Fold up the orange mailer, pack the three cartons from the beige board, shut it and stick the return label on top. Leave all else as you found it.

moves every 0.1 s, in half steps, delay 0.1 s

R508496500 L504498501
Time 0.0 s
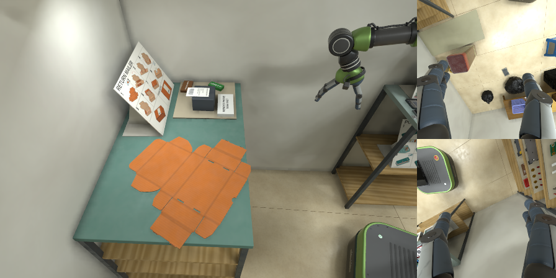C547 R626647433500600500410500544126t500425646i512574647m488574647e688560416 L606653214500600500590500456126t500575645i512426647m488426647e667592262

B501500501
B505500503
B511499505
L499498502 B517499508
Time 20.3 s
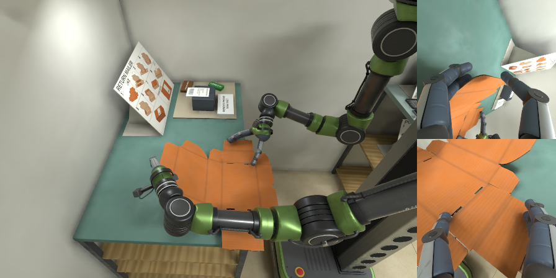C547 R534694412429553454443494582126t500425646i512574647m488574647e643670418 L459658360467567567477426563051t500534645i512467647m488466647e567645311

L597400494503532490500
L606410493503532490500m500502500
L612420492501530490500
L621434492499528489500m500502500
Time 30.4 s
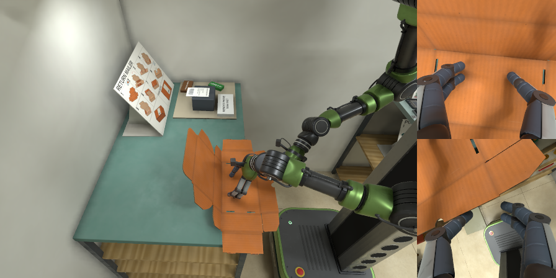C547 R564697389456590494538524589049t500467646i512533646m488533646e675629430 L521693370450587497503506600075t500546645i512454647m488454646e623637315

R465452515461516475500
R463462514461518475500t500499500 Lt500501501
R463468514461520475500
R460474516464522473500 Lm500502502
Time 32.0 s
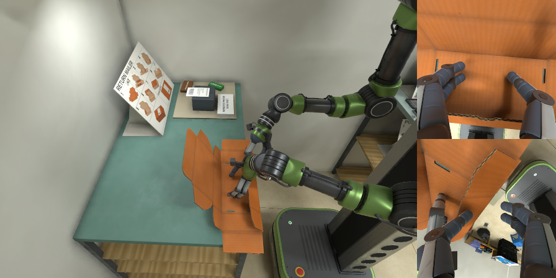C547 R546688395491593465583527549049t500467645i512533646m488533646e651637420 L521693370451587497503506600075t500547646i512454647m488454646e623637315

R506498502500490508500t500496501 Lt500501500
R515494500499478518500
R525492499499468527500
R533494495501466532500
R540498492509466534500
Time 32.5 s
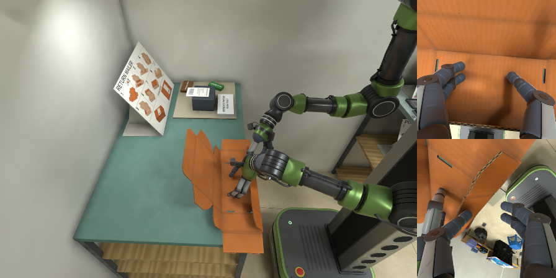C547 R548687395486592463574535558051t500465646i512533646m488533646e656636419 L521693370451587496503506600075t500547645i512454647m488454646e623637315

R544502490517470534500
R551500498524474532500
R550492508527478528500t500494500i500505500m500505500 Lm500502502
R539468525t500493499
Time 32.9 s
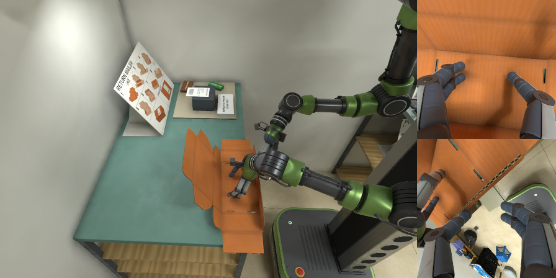C547 R555687394474591469556540572052t500463646i512533646m488533646e666633419 L521693370451587496503506600075t500547645i512454647m488454646e623637315

R520446539510496509500t500497499
R497440541494510498500
R478450535482522489500t500502500
R463462527473530484500
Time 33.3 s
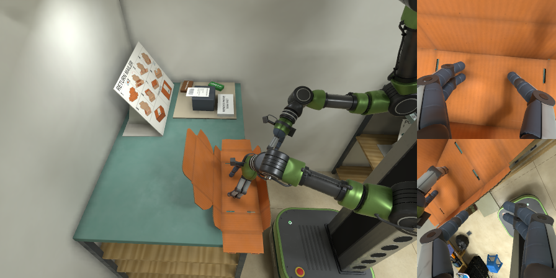C547 R559679399470591472553540574061t500459645i512537646m488537646e669632416 L521693370451587496503506600075t500547645i512454647m488455647e623637315

R456472525470532481500
R452478524468534483500 Lm500501501
R451480526466534482500
R449484525466534482500
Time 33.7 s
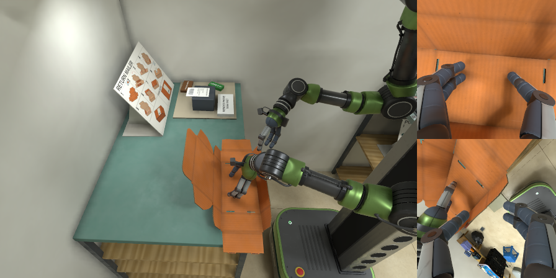C547 R552674403473588462569545556060t500460645i512537646m488537646e662634414 L521693370451587496503506600075t500547645i512454647m488455647e623637315

R449486525466534482500
R447490527465534484500
R447492527465534484500
R449496527463532485500 Lm500501501
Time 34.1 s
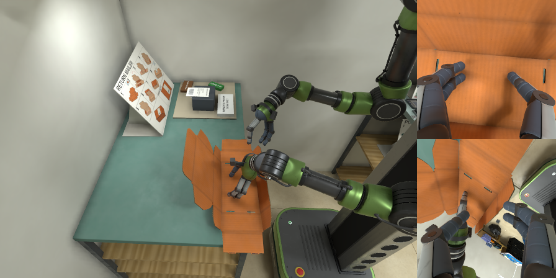C547 R544672407473582450582547533060t500460645i512537646m488537646e655636415 L521693370451587496503506600075t500547645i512454647m488455647e623637315

R447500527463532485500 Lt500500501
R449504527463532485500
R449506525462532487500
R452508524462532487500
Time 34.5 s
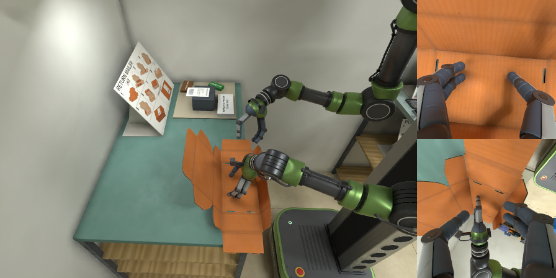C547 R536672412470573439589544508060t500460645i512537646m488537646e648637416 L521693370451587496503506600075t500546646i512454647m488454647e623637315

R454512522462532487500
R454516522462530489500
R453522520463530490500 Lt500501500
R441526510469524491500
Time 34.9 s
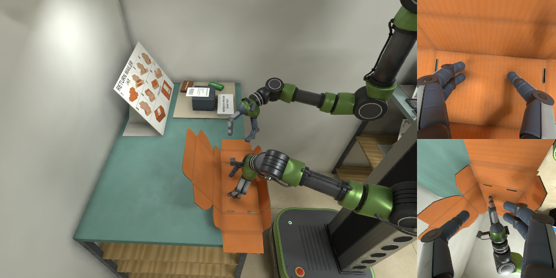C547 R528673415463561430591537483060t500460645i512537646m488537646e644637418 L521693370451587497503506600075t500546646i512454647m488454647e623637315

R425530500475520493500
R411534483
R407538470
R422544451498504499500
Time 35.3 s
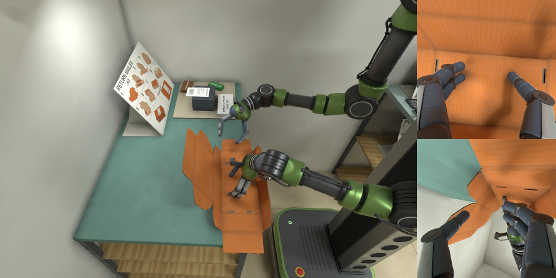C547 R516678415457552426590531470060t500460645i512537646m488537646e634637422 L521693370451587496503506600075t500546646i512454647m488454647e623637315

R448548435
R473548426 Lm500502501
R491542423
R508530434
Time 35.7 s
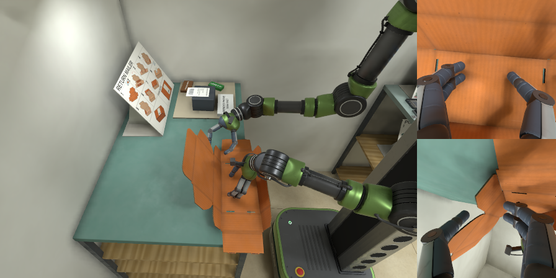C547 R508685405457552426590530468060t500460645i512537646m488537646e628637422 L521693370451587496503506600075t500546646i512454647m488454647e624637315

R523518446
R536510462
R541504474
R538506484
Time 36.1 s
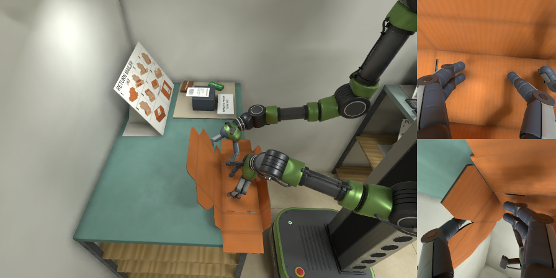C547 R511688397456552427590530468060t500460645i512537646m488537646e633637421 L521693370451587496503506600075t500547645i512454647m488454646e623637315

R530510490t500501500
R519516493
R509520496
hold
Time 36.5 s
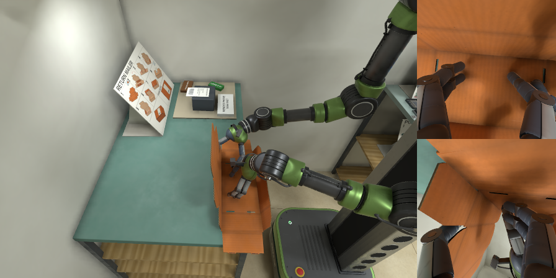C547 R516690395456552427590530468061t500460645i512537646m488537646e637638421 L521693370451587496503506600075t500547645i512454647m488454646e623637315

Ri500501501
R500512500i500502501
Lt500501500
Rt500502501i500504502
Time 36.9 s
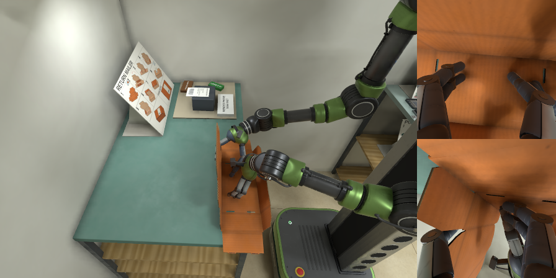C547 R516690395457552426590530468059t500460645i512535645m488537646e636638421 L521693370451587496503506600075t500547646i512454647m488455646e623637315

Ri500505502
L507510496t500504500i500498500m500499501
R498516499t500502500i500506502 L509486496m500498501
R498518499i500507502 L519452497i500498500
L528412497t500503500m500497500
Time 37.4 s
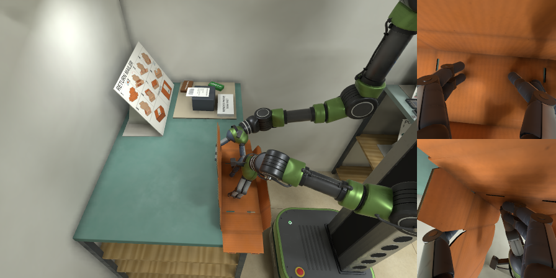C547 R516690395457551426590529468058t500461646i512536646m488537646e636638421 L522693370452588496504506600079t500550645i512453647m488454647e624637314

Ri500507502 L547392497501500496500t500491501i500508500m500509500
Ri500508502 L570400489500496492500t500488500i500512500m500510499
Rt500500499 L590426476499494487500t500488500m500511500
Ri500509502 L604454455500490484500t500490500i500505500m500505500
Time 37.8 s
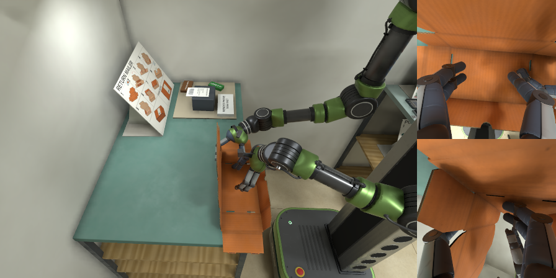C547 R516690395457551425590528468058t500462646i512536646m488537646e636638421 L530677369454589497503506600065t500542646i512460647m488460647e631638311

L610478435502490480500t500495500i500505500m500505500
Ri500510503 L610496419504490480500t500499500i500501500m500501500
L602508404505490481500t500490498i500510499m500509499
Rt500499500i500511502 L594516396505490481500t500498500i500502500m500502500
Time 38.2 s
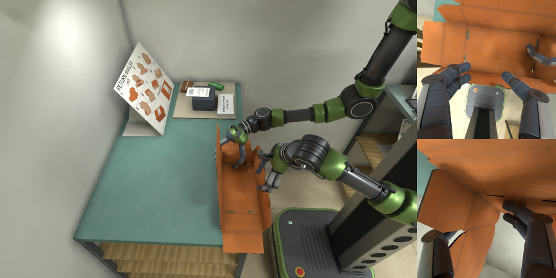C547 R516690395457551425590528468058t500461645i512536646m488537646e636638421 L548673358463593496499504600054t500536646i512465647m488465647e646636303

Ri500512502 L583524388507490481500t500491499i500506499m500507499
L572530383509492482500t500503500i500498500m500498500
Ri500513502 L555538380511492482500t500503500
L534544381515490483500m500497500
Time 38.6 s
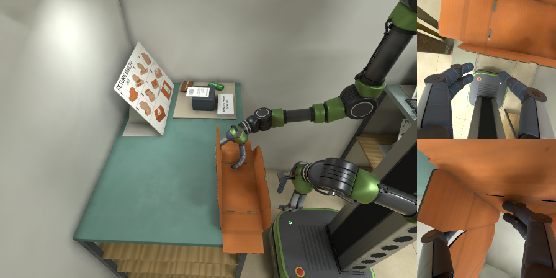C547 R516690395457551426590528468059t500461645i512536646m488537646e636638421 L562677340473596498494500600044t500531645i512469646m488469646e662632304

Ri500514502 L498548398515490483500
Ri500515502 L456546421516490486500
Rt500500501 L419538448513492489500
Ri500516502 L399524469511494491500
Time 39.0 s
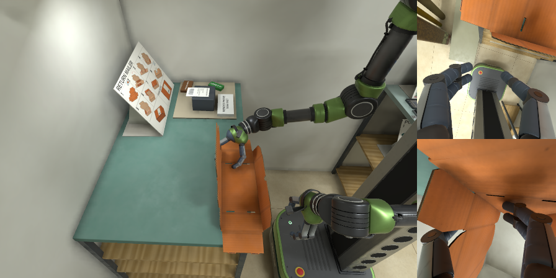C547 R516690395457551426590528468059t500460645i512536646m488537646e636638421 L561684325481598506488491599050t500534645i512468646m488467646e657634314

L391506494509496490500
Rt500501500i500516502 L396488521510498486500
Ri500516502 L409484551512500480500
L426490577510500472500
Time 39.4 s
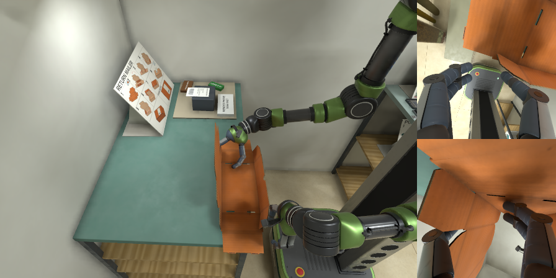C547 R516690395457551426590528468060t500460646i512536646m488537646e636638421 L545685324487598512486486598049t500533645i512468646m488467646e638637311

Rt500501500i500517502 L450504588504500464500
L473514588495500459500
L494522581484502460500t500502501
Ri500518502 L510526574474504466500
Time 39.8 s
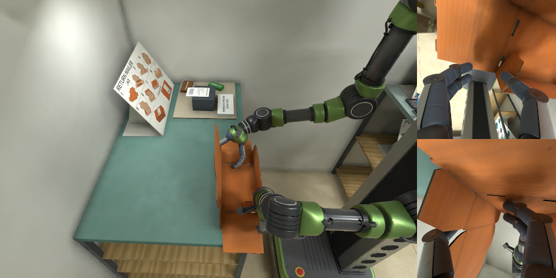C547 R516690395457551426590528468059t500461646i512537646m488537646e636638421 L538685337506599513483488598049t500533645i512468646m488467646e622637311

L515522556474504474500
L514514533482502484500
Rt500501499i500518501
hold
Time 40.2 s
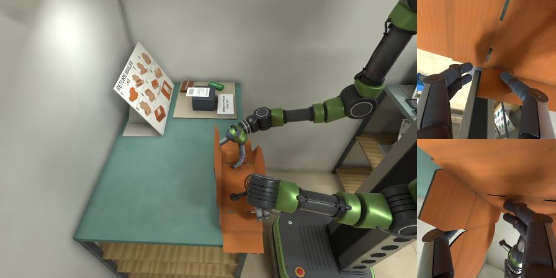C547 R516690395457551426590528468060t500461646i512537647m488537646e636638421 L541688345520598500484503599050t500534646i512468646m488467646e617636313

Ri500518501 L499502502
hold
L497500497502500501500
Rt500499500i500519501 L488490482510498509500
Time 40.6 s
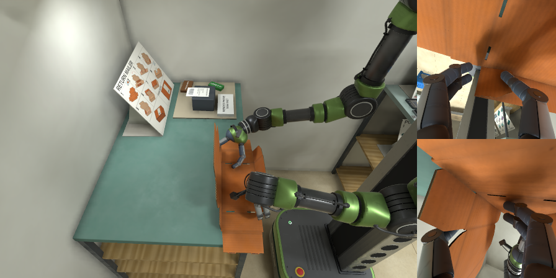C547 R516690395457551426590528468059t500462645i512537647m488537646e636638421 L541689346520598500484504599050t500535646i512468646m488467646e617636313

L480474467520496516500
L474450466522496517500t500500499
Rt500500501 L473430470519494514500
Ri500519501 L473436472515486506500
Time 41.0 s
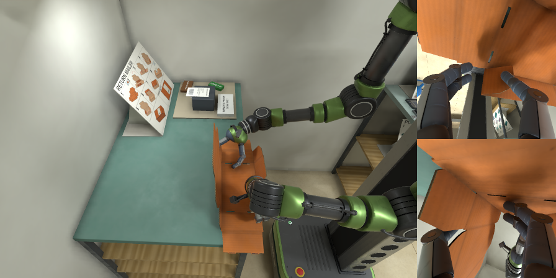C547 R516690395457551426590528468060t500460645i512538647m488537646e636638421 L538682341512599510482492598050t500535645i512468646m488467646e619637311

L470454467513474499500
L466482459514464496500
L464500452514458494500
Ri500519501 L461512445516456494500t500499500
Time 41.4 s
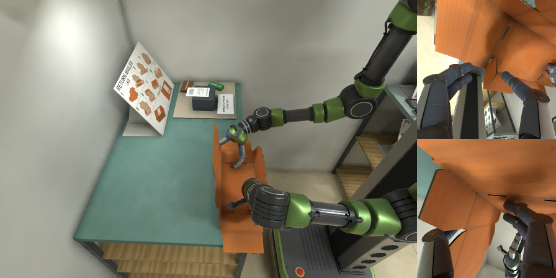C547 R516690395457551426590528467060t500460646i512538647m488537646e636638421 L533677335511597520466485593050t500535645i512468646m488467646e618637310

L460516443516454494500
L459520441517454492500
Rt500501499i500520500 L458520442517454492500
L460520443517456492500
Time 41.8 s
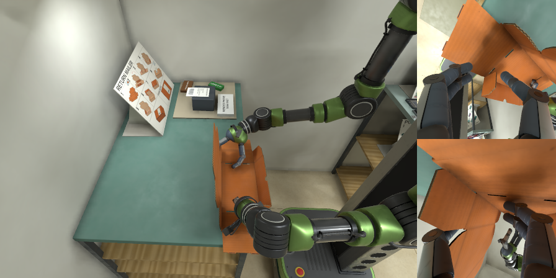C547 R516690395457551426590528467060t500460646i512538647m488537646e636638421 L526679326508595531443478579050t500534645i512468646m488467646e616636308

L459520447519456493500
Ri500520501 L448522456516462494500
L435524471514468496500
L423528495509478498500
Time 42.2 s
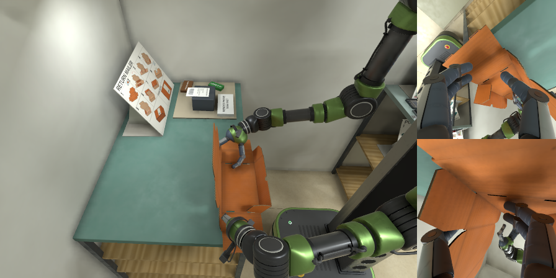C547 R516690395457551426590528467060t500461645i512538646m488537646e636638421 L518683319504591542427474563050t500534645i512468646m488467646e612636306

L424530518
L460526539502494501500
L509518550501496504500
Rt500500501 L553510546498496516500
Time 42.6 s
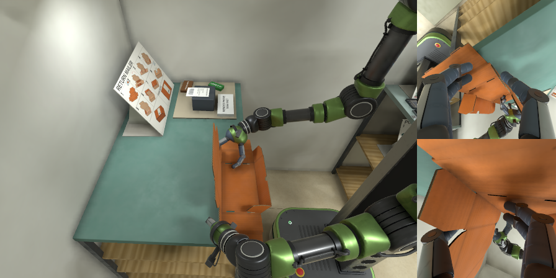C547 R515690395457551426590528468060t500461645i512538646m488537646e636638421 L510687324501590544423473558050t500534645i512468646m488467646e607634305

L578502539495496526500
L576498532488500534500
L564496532483504539500
L543498533479510538500
